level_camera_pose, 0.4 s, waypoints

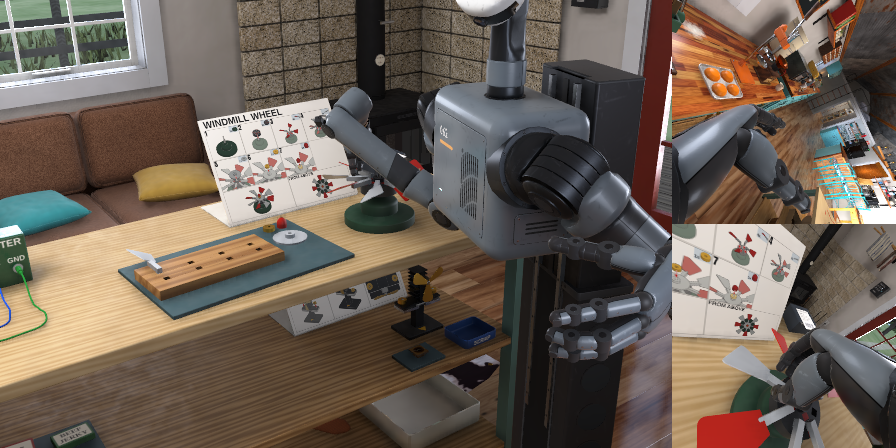R 29 622 1918, 0 100 1, 15 -1 99, 22, tips 17 28 124, 25 65 125, 6 68 125, -13 41 66. L 223 364 709, -98 1 22, 21 -34 92, 96, tips 17 13 122, 29 -106 124, 6 -107 125, -18 -107 121. Base. Camera 772, -1 38 93, 100 3 0
R507656730500600501515499599022t500500500i500500500m500500500r500500500 L556591427402501522521466592096t500500500i500500500m500500500r500500500 B500500500

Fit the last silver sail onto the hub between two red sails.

R493652722493599513496486599023t500499500i500501500m500499500
